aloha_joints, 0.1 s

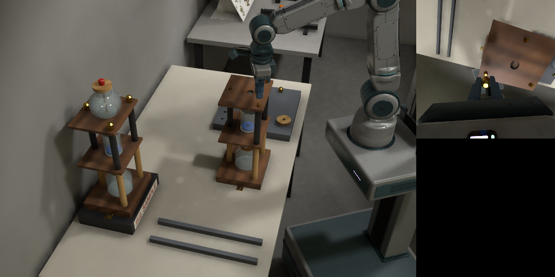R joints 19 5 10 108 -1 68 1, 460 -71 382, -1 0 -100, -18 -98 0, 19. Torso joints 533. Base. Camera 944 1205 1325, -18 -75 -64, -97 25 -2
[0.332, 0.084, 0.167, 1.882, -0.018, 1.181, 0.018, 0.17, 0.533, 0.000, 0.000, 0.000]

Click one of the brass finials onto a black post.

[0.331, 0.093, 0.166, 1.908, -0.018, 1.143, 0.019, 0.10, 0.533, 0.000, 0.000, 0.000]
